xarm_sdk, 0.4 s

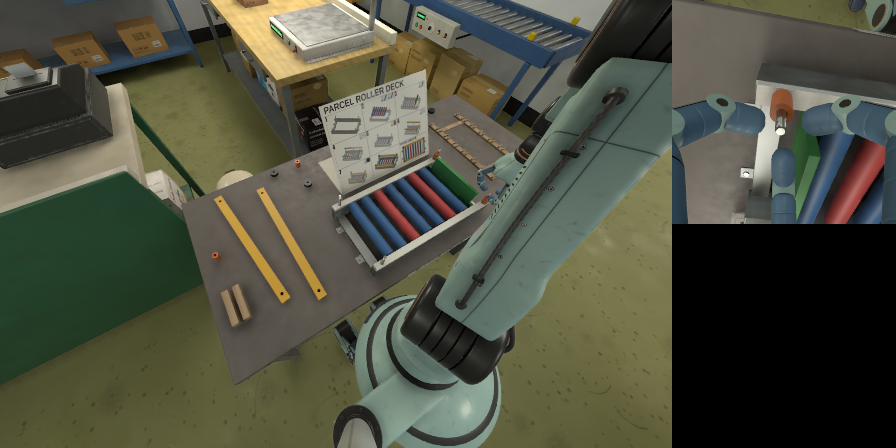R 148 -442 98, 0 0 -100, 36 93 0, 29, tips 0 -23 133, 19 11 132, -20 11 133. Base. Head -31 60. Camera 30 175 645, 43 -26 -87, -51 -86 0
arm.set_servo_cartesian([147.9, -442.1, 98.1, -179.8, 0.0, 158.8])
arm.set_gripper_position(173)
arm.move_thumb(0.0, -22.7, 132.8)
arm.move_index(19.4, 11.1, 132.4)
arm.move_middle(-19.6, 11.0, 132.8)
base.move(0.0, 0.0, 0.0)
head.move(-30.9, 60.1)

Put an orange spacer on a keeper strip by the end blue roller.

arm.set_servo_cartesian([185.8, -377.8, 136.8, -180.2, -0.3, 151.7])
arm.set_gripper_position(179)
arm.move_thumb(0.0, -23.1, 132.8)
arm.move_index(19.9, 11.3, 132.4)
arm.move_middle(-20.1, 11.0, 132.7)
head.move(-30.8, 60.1)
